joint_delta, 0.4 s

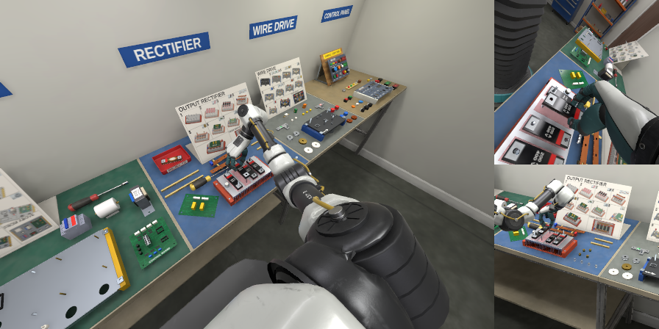R joints 36 31 70 68 -110 -86, 480 -357 112, 0 5 -100, 1 100 5, 23, tips 15 28 124, 24 65 126, 6 65 125, -10 42 56, -22 42 51. Torso joints 447. Base. Head -40 48. Camera 54 -55 698, 51 -43 -74, -64 -77 0

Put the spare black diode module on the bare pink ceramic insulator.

R501491480484505479485t502521494i499489497m499491497r500500500l500500500 B500500500
